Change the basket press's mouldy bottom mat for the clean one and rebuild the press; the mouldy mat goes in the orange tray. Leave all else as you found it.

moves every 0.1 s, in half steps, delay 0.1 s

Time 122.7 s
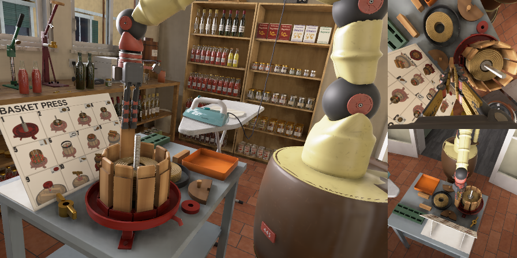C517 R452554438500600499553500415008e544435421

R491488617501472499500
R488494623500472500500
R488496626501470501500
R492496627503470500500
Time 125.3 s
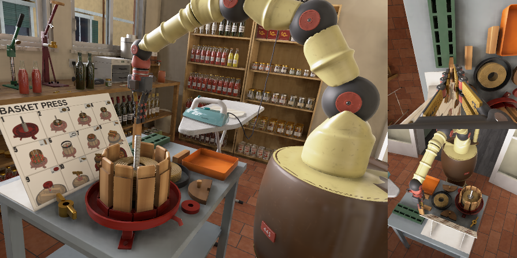C517 R445574507500600499590500456008e527460457

R501508499
R503506497
R503506497
R504506499
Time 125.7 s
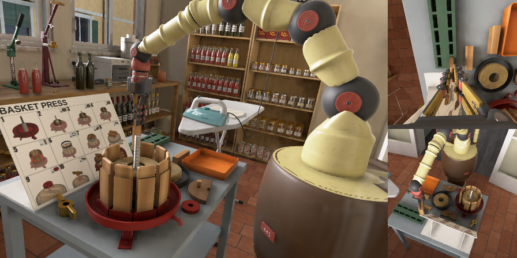C517 R445576506500600499590500456008e527461457

R503506500
R503506500
R501506499
R503508497
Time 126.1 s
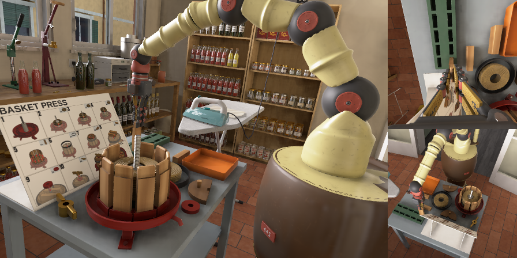C517 R445578507500600499590500456008e526462457

R503508497
R504508499
R503506500
R503506500
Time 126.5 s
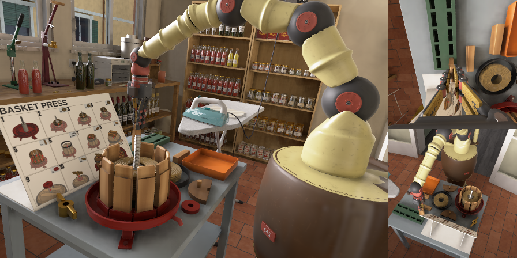C517 R445580507500600499590500456008e526464457

hold
hold
R501496499
hold
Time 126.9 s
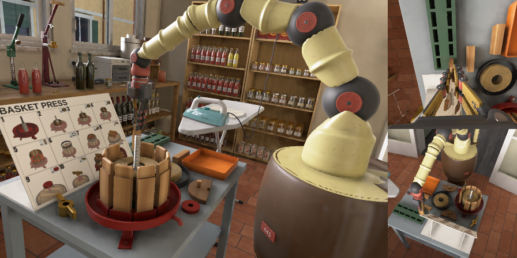C517 R445581507500600499590500456008e526464458

hold
hold
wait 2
R504496499501500501518
hold
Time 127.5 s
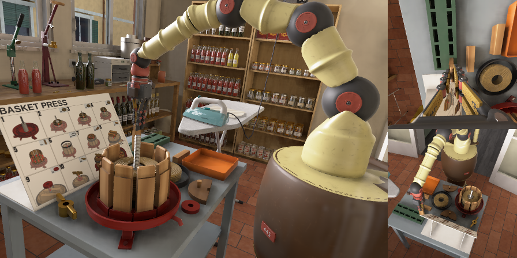C517 R445581507500600499590500456008e526464457

hold
hold
hold
hold
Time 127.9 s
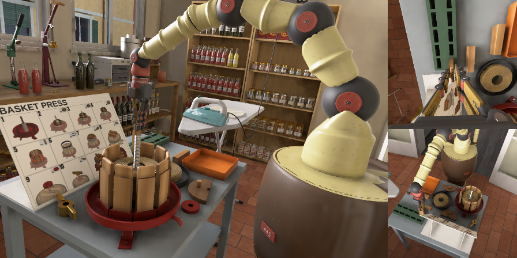C517 R445581507500600500590500456026e526463457

hold
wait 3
R501494499
R501490499
R503480497
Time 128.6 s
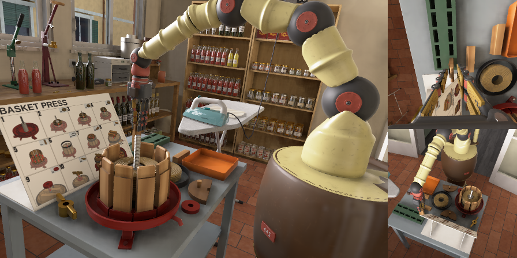C517 R445580507500600500590500456026e526463457

R503470497
R504458499
R503446500
R509434483500512500500
